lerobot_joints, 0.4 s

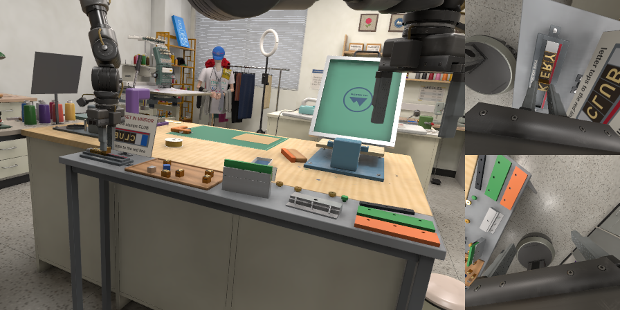R joints 29 -3 5 76 -19 -106 15, 585 -240 247, 0 0 -100, 0 -100 0, 110. L joints 20 65 -97 92 -15 -25 52, 171 486 47, 0 0 -100, 73 68 0, 20. Torso joints 945. Base. Camera 152 -589 295, 38 89 -24, 93 -37 8
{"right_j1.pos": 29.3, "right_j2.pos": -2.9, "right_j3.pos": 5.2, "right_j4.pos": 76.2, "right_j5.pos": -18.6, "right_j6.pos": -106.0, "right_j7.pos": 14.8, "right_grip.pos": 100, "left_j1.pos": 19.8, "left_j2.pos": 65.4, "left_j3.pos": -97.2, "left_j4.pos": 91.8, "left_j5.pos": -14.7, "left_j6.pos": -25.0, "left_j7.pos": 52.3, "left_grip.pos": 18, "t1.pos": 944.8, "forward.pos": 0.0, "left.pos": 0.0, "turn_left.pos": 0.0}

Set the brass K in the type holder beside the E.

{"right_j1.pos": 29.3, "right_j2.pos": -2.9, "right_j3.pos": 5.2, "right_j4.pos": 76.2, "right_j5.pos": -18.6, "right_j6.pos": -106.0, "right_j7.pos": 14.7, "right_grip.pos": 100, "left_j1.pos": 19.3, "left_j2.pos": 64.2, "left_j3.pos": -97.0, "left_j4.pos": 89.7, "left_j5.pos": -14.2, "left_j6.pos": -24.2, "left_j7.pos": 52.5, "left_grip.pos": 0, "t1.pos": 944.8, "forward.pos": 0.0, "left.pos": 0.0, "turn_left.pos": 0.0}
